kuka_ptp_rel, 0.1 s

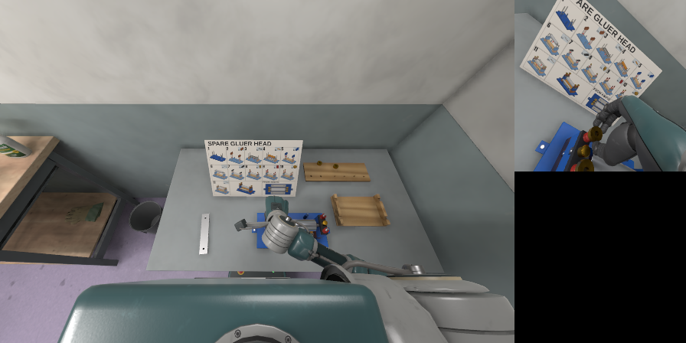R joints -2 34 -56 134 -17 -89 65, 306 -51 163, 0 0 -100, 100 -6 0, 18, tips 10 30 124, 24 64 125, 6 61 124, -10 42 57, -22 41 52. Torso joints 891. Base. Head 0 60. Camera 118 -6 796, 51 0 -86, 0 -100 0

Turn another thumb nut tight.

PTP_REL {A1 -0.32, A2 -1.64, A3 0.39, A4 -0.60, A5 -1.34, A6 -2.26, A7 1.88}
GRIP(2.7)
SET_thumb({thumb_x -2.0, thumb_y -2.1, thumb_z -0.1})
SET_little({little_x -0.7, little_y 0.9, little_z -1.1})
